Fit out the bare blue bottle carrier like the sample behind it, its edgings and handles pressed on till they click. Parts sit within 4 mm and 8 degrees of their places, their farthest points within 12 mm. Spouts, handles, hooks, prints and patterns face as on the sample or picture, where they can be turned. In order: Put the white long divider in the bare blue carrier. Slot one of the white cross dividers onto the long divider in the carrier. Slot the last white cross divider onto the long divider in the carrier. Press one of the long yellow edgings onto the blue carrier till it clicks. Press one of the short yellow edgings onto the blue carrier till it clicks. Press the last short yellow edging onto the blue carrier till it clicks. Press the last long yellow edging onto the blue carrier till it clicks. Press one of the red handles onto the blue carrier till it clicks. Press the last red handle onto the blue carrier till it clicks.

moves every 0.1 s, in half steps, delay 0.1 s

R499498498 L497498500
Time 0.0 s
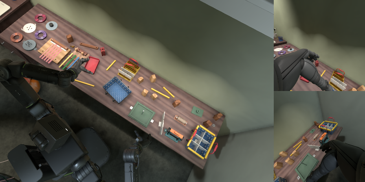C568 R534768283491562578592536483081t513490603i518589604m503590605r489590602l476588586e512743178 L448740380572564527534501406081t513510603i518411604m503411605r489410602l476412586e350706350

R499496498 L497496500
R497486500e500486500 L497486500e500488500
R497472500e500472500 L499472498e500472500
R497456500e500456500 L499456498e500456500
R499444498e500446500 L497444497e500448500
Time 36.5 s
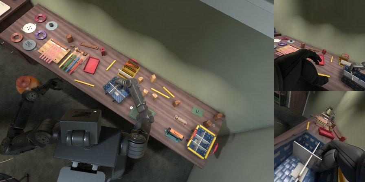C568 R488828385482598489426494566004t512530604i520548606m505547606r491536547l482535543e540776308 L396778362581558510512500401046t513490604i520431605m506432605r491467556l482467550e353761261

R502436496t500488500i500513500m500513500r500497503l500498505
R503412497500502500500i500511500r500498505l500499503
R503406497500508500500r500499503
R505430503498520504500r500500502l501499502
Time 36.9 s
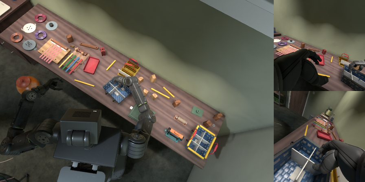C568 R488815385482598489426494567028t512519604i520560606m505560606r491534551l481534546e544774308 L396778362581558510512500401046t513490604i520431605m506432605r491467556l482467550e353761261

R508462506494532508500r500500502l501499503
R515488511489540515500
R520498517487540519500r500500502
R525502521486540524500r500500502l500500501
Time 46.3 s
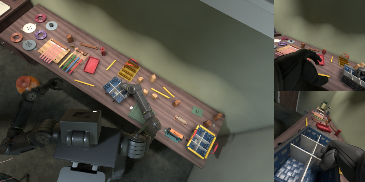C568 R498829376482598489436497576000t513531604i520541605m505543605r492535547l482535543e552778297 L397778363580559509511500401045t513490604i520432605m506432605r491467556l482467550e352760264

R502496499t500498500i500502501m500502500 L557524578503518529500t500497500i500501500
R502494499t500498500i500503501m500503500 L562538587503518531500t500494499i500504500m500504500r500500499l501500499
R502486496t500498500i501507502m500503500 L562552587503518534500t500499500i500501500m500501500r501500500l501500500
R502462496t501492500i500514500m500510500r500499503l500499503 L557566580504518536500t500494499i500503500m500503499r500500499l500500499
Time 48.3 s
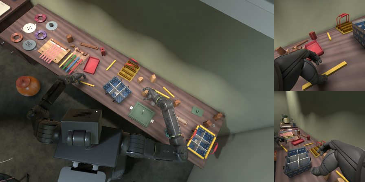C568 R543780349435575510503489599046t513510605i520569605m505568605r492534555l483533550e584756246 L419829395530595491472500404038t513485604i520435605m506435605r492466556l482467550e372773309

R587494445493538529500
R569498455495538528500
R553500464495536525500
R535500476495530522500
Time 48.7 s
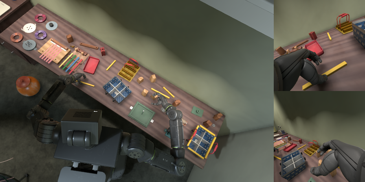C568 R557778341427564523526495596046t513510605i520569605m505568605r492534555l483533550e577759233 L419829395530595491472500404038t513485604i520435605m506435605r492466556l482467550e372773309

R520502486496524517500
R508500494498514510500
hold
R500498497501502502500
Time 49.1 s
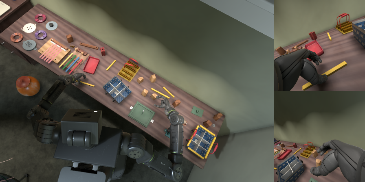C568 R560778339425558531538500592046t513510605i520569605m505568605r492534555l483533550e575760230 L419829395530595491472500404038t513485604i520435605m506435605r492466556l482467550e372773309

hold
hold
hold
hold
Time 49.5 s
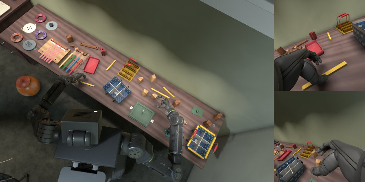C568 R560778339425557532539500592046t513510605i520569605m505568605r492534555l483533550e574760230 L419829395530595491472500404038t513485604i520435605m506435605r492466556l482467550e372773309

R499500498
R496500498 L496498498
hold
R496498498
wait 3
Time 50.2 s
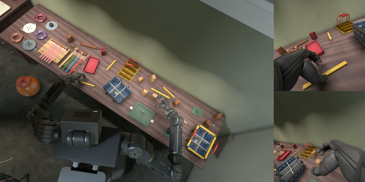C568 R560778339425557532539500592046t513510605i520569605m505568605r492534555l483533550e574760230 L419829395530595491472500404038t513485604i520435605m506435605r492466556l482467550e371773308

L500526497500500503500t500495500i500504500m500505500
L500550497
L500562497i500504500m500505500
L500554497t500497500i500504500m500505500
L500534497t500497500i500504500m500505500
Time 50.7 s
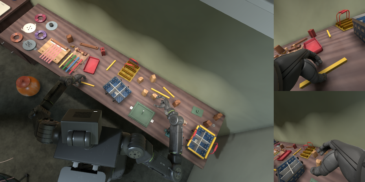C568 R560778339425557532539500592046t513510605i520569605m505568605r492534555l483533550e574760230 L419837395529595491472500404029t513481604i520439605m506440605r492466556l482467550e375775309

Li500504500m500505500
Lt500497500i500504500m500505500
Lt500497500i500504500m500505500
Lt500497500i500504500m500505500
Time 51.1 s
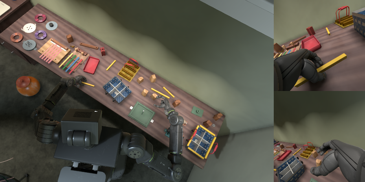C568 R560778339425557532539500592046t513510605i520569605m505568605r492534555l483533550e574760230 L419840394529595491472500404020t513478604i520444605m506446605r492466556l482467550e376776309

Lt500497500i500504500m500505500
Lt500497500i500504500m500505500
Lt500497500i500504500m500505500
Lt500496500i500505500m500505500
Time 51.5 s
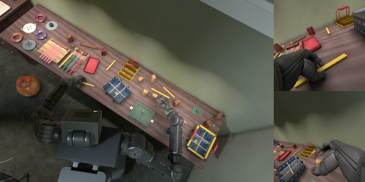C568 R560778339425557532539500592046t513510605i520569605m505568605r492534555l483533550e574760230 L419840394529595491472500404012t513475604i520449605m506452605r492466556l482467550e376776309

Lt500501500i500505500m500500499
Li500505500
Li500505500m499500499
Lt500495499i500501499m499502499
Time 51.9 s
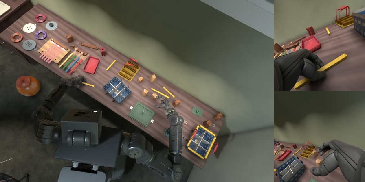C568 R560778339425557532539500592046t513510605i520569605m505568605r492534555l483533550e574760230 L419840394529595491472500404010t513476605i520454606m506453605r492466556l482467550e376776309

Lt500490498i499502499m499505499r500500498l500500499
Lt501485496i499503498m500506498l500500498
Li499505498r500500497l501500498
Lm500507497l501500498
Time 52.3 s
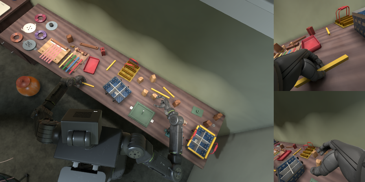C568 R560778339425557532539500592046t513510605i520569605m505568605r492534555l483533550e574760230 L419840394529595491472500404007t513474604i520454605m505454605r492466554l482467549e376776309

Li499506498r500500498l501500498
Lr500500498
Lr500500498l500500498
hold
Lr500500498l500500498
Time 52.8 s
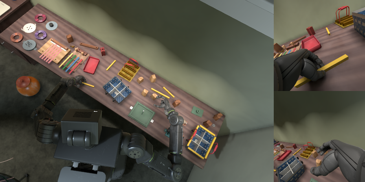C568 R560778339425557532539500592046t513510605i520569605m505568605r492534555l483533550e574760230 L419840394529595491472500404007t513474604i520454605m506454605r492466551l482467546e376776309

L499494498
L500474497500502500500
L502446496500504500500r500499498l500499498
L514418491500508500500
L530402483500514500500
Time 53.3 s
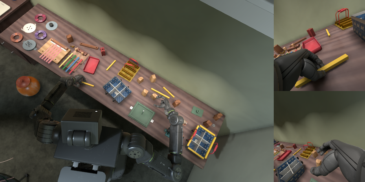C568 R560778339425557532539500592046t513510605i520569605m505568605r492534555l483533550e574760230 L420833394529595491470500405007t513474604i520454605m506454605r492466549l482466544e373774309

L552400472500518500500
L570406462500520500500r500499499l500499499
L587420454499520498500
L596434449500518497500
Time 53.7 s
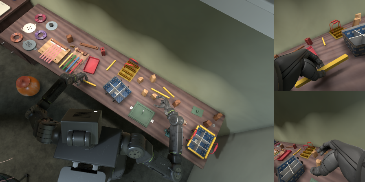C568 R560778339425557532539500592046t513510605i520569605m505568605r492534555l483533550e574760230 L430817389527596488460500408007t513474604i520454605m506454605r492465547l482465543e370771309

L604448444500518497500
L609460443499518498500
L612470441499518498500
L612478441500518500500
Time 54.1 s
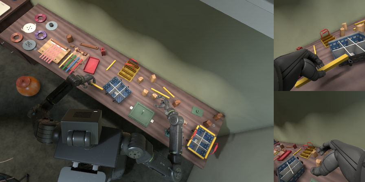C568 R560778339425557532539500592046t513510605i520569605m505568605r492534555l483533550e574760230 L448809379526595485451500413007t513474604i520454605m506454605r492465547l482465542e374774311

L612488441502518499500
L612496441502520499500
L606508443499520498500t502488497m499508496r499499499
L596518449499522498500
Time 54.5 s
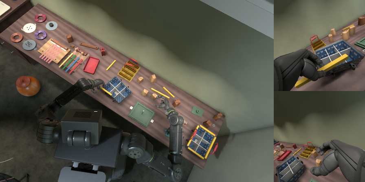C568 R560778339425557532539500592046t513510605i520569605m505568605r492534555l483533550e574760230 L467809369524595483442500419007t513474604i520454605m506454605r492465547l482465542e384778312

L572526461500522500500
L548530473502520499500
L524522485
hold
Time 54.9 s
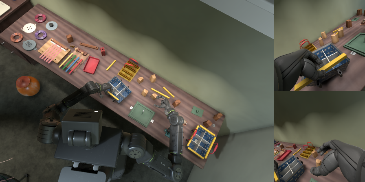C568 R560778339425557532539500592046t513510605i520569605m505568605r492534555l483533550e574760230 L477813364522595480433500426007t514474605i520454605m505455605r491464547l482465542e390781313

hold
hold
L497508500498510501500
L498518501498520504500
L498528501498520504500
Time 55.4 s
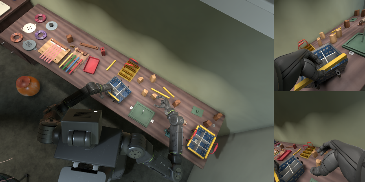C568 R560778339425557532539500592046t513510605i520569605m505568605r492534555l483533550e574760230 L478814364522595479431500428007t514474605i520454605m505455605r491464547l482465542e391780314

L498534501
L499534498
L497532497t500487496m499506497
L497522497
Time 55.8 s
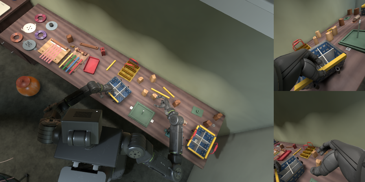C568 R560778339425557532539500592046t513510605i520569605m505568605r492534555l483533550e574760230 L478820364519596477426498433007t514474605i520454605m505455605r491464547l482465542e392780315

hold
hold
hold
L499516498498500501500t499484495i498506498m500507497r500500501l500500501
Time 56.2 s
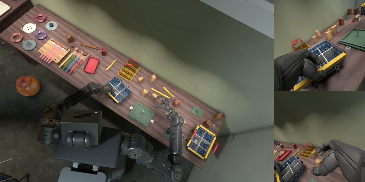C568 R560778339425557532539500592046t513510605i520569605m505568605r492534555l483533550e574760230 L478821364519596477426499433007t514474605i520454605m505456604r491464547l482465542e392780315

L499522498500500503500t501473489i497511495m500511494
L499528498t502466483i496515492m499515491
L499530498t503466482i497515492m499514492
L499530498
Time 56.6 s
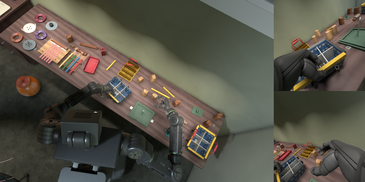C568 R560778339425557532539500592046t513510605i520569605m505568605r492534555l483533550e574760230 L478822364519596478426499433005t515474605i522456604m505457603r491464548l481465543e392781315

L499526498i495513494r500500499
L499518498
L497510500498500504500
L497508500
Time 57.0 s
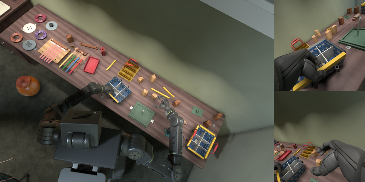C568 R560778338425557532539499592046t513510605i520569605m505568605r492534555l483533550e574760230 L478822364518596478425499433005t514474604i514456604m505457603r491464547l481465543e393781315

L496510501498500501500
hold
L494510499
Lt504466483i502514493
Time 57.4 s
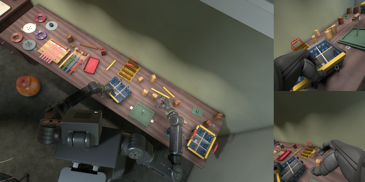C568 R560778339425557532539500592046t513510605i520569605m505568605r492534555l483533550e574760230 L478822364518596477425498434005t513474604i515456604m505457603r491464547l481465543e393780315

hold
R506500510497502497500t500501500i500499500m500499500 L497508500t502482494i502508497m500507497
R522500526494506492500t500505499i500497500m500497499r500500499l500500499 L496506498t499500500i499501500m500501500
R544504549491510486500t500502500i500498500m500498500r499500500l499500500 L497502497t499501500i497499500m500499500
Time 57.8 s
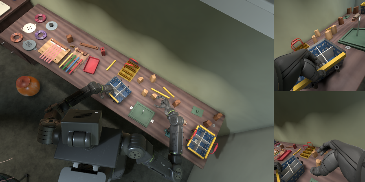C568 R561778340425558532539500592045t513510605i520568605m505568605r492534555l483533550e576759231 L478822364518596477425498434006t514474604i518455605m505456604r491464547l481465543e393780315

R563510570489512483500t500502500l499500500 L497500497t499501500i497499500m500498500
R576518582487512482500t500506500i500497500m500497500r500500499l500500499 L499498498t500501500i498498500m500497500
R581526588486514480500t500501500i500499500m500499500r500500501l501500500 L499496498t500502500i499497500m500496501
R583534587486514477500t500505499i500497500m500497499r500500499 L497482497t499507500i500489500m500488501r500502502l500500501
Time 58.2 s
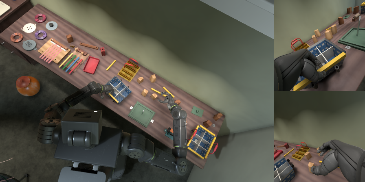C568 R572781352432566532545503589038t513515604i520566605m505565605r492534555l482533550e584754244 L478822364517596477425497433011t514477604i515454605m505454604r491464547l481465543e392781315

R583542584488516476500t500498500i500499500m501500500r500500501 L495456497499498496500t499512500i501487500m500486501r500502505l501502503
R581552581487516475500 L487424497498490491500t499513500i503482501m500482501r500501504l501503504
R575564578485518476500 L475400498496480485500t500508500i502486501m500487501r500500503l501502504
R569576573484518474500 L452390498493472480500t500503500i504490500m500491500r500500502l500500503
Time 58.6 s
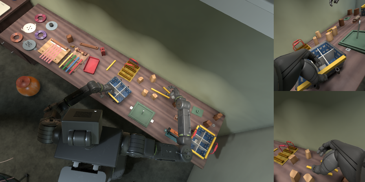C568 R586789366444577531552503585037t513515604i520564605m506565605r492534556l482533550e587753260 L477813364521595477427499431039t512489604i516438605m505437605r491466551l482467546e389779315

R558588566483518473500m499500500 L429392496491468476500l500500502
R549600558484518472500 L407402494491468476500r500500502
R538610549484518472500 L390414493491468476500l500500501
R528616537484518472500 L380428493492468478500r500500502l501500501
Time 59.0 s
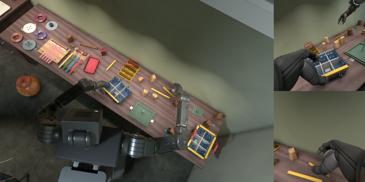C568 R597804377459587528561503579038t513514604i520564605m505565605r492534556l482533550e582760275 L466796364537590478441504419046t512490604i519431605m505431605r491466553l482467549e376776309

R517616527484516474500 L374440493492468478500
R508604516486514477500 L369450492492470478500
R501586510489512481500 L366458492492472478500r500500501
R497560503 L364466493492472478500e410424411
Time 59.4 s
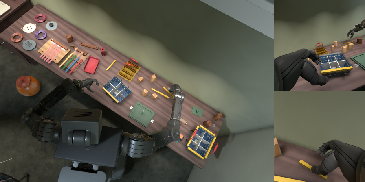C568 R602823382473593523568501573038t513514604i520564605m505565605r492534556l482533550e574766285 L446785363552584482458507410046t512490604i520431605m505431605r491466555l482467550e358766297

R494534499496504493500 L363470492493470480500e425422407
L363476492493468480500e442434402
L361480493492468478500e466458400
L364486493491466476500
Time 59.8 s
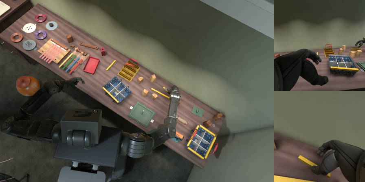C568 R601829382478595522570500571038t513514604i520564605m505565605r492534556l482533550e572767287 L423780363564576489475507403046t512490604i520431605m505431605r492466555l482467550e347755280

L370490494492464475500
L384496492492464475500
L407498492492464475500
L434500493492468478500
